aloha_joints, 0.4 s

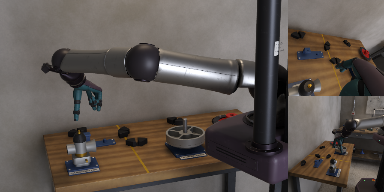R joints -63 76 -72 56 32 76 83, 618 278 1028, 0 0 -100, 43 -90 0, 96, tips 15 -12 123, 24 106 124, 7 106 125, -10 40 66, -21 39 59. Torso joints 780. Camera -779 991 1563, 79 -54 -30, -57 -82 -4
[-1.102, 1.331, -1.252, 0.970, 0.552, 1.327, 1.441, 1.00, 0.015, -0.012, 0.123, 0.024, 0.106, 0.124, 0.007, 0.106, 0.125, -0.010, 0.040, 0.066, -0.021, 0.039, 0.059, 0.780]

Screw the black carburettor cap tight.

[-1.160, 1.287, -1.257, 1.077, 0.534, 1.250, 1.358, 1.00, 0.015, -0.012, 0.123, 0.024, 0.106, 0.124, 0.007, 0.106, 0.125, -0.010, 0.040, 0.065, -0.021, 0.039, 0.060, 0.780]
